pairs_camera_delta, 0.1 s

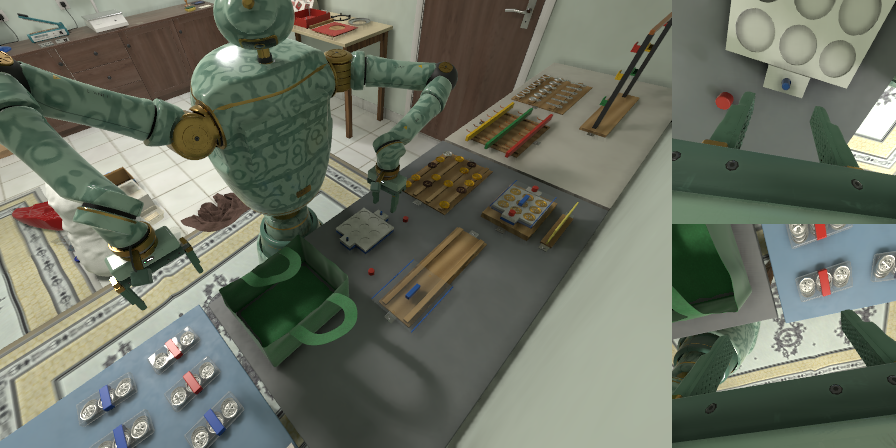R -337 123 632, 6 68 73, -73 53 -44, 110. L 157 -65 1000, 6 69 72, -74 -46 50, 58. Base. Camera 741, -6 -68 -73

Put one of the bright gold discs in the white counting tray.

R: position x=+0 y=+0 z=+0 | L: position x=+20 y=-25 z=+15 rotation rx=+0.1 ry=-6.4 rz=-6.4 grip=-17
